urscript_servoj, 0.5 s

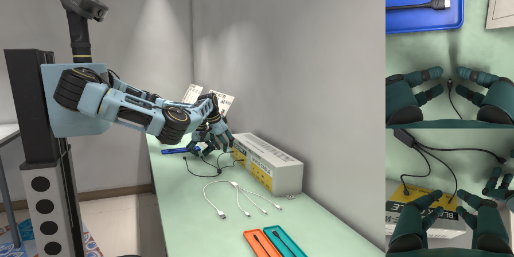R joints 63 5 -68 71 -136 79 127, 584 41 77, 36 14 -92, -36 93 0, 25, tips 19 -20 131, 19 20 131, -19 20 131, -19 -20 131. L joints 56 32 -69 85 -118 89 45, 501 144 -1, -1 0 -100, 100 -7 -1, 19, tips 19 18 109, 19 -18 109, -19 -18 110, -19 18 109. Torso joints 663. Base. Camera 235 -965 430, 20 95 -25, 98 -21 -3
servoj([1.0992, 0.0891, -1.1820, 1.2375, -2.3766, 1.3863, 2.2219]) # right
rq_move(199) # right
set_thumb([0.019, -0.020, 0.131]) # right
set_index([0.019, 0.020, 0.131]) # right
set_middle([-0.019, 0.020, 0.131]) # right
set_ring([-0.019, -0.020, 0.131]) # right
servoj([0.9763, 0.5504, -1.2096, 1.4912, -2.0662, 1.5519, 0.7876]) # left
rq_move(211) # left
set_thumb([0.019, 0.018, 0.109]) # left
set_index([0.019, -0.018, 0.109]) # left
set_middle([-0.019, -0.018, 0.110]) # left
set_ring([-0.019, 0.018, 0.109]) # left
set_torso([0.663])
set_base([0.000, 0.000, 0.0000])

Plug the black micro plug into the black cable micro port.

servoj([1.1006, 0.0991, -1.1786, 1.2464, -2.3609, 1.3841, 2.1886]) # right
rq_move(198) # right
set_index([0.019, 0.021, 0.131]) # right
set_middle([-0.019, 0.021, 0.131]) # right
servoj([0.9994, 0.5593, -1.2029, 1.5321, -2.0533, 1.5814, 0.7749]) # left
set_middle([-0.019, -0.018, 0.109]) # left
set_ring([-0.019, 0.017, 0.109]) # left
set_base([0.000, 0.000, -0.0001])
